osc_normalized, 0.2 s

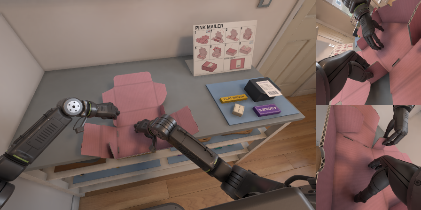R 453 -21 13, 12 -7 -99, 65 76 3, 81, tips 13 -11 102, 17 84 105, 3 89 105, -11 90 102, -23 88 86. L 541 108 66, 31 -12 -94, 2 99 -11, 0, tips 11 -32 104, 17 -43 105, 3 -44 105, -11 -43 103, -24 -40 92. Base. Head -11 50. Camera 126 -16 622, 62 -13 -77, -20 -98 0

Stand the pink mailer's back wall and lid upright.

[0.000, 0.000, 0.000, 0.000, 0.000, 0.000, -0.74, 0.000, 0.000, 0.000, 0.000, 0.000, 0.000, 0.000, 0.000, 0.000, 0.000, 0.000, 0.000, 0.000, 0.000, 0.000, -0.093, -0.017, -0.001, 0.021, -0.130, -0.001, 1.00, 0.000, 0.000, 0.000, 0.000, 0.000, 0.000, 0.000, 0.000, 0.000, 0.000, 0.000, 0.000, 0.000, 0.000, 0.000, 0.000, 0.000, 0.000, 0.000, 0.000]
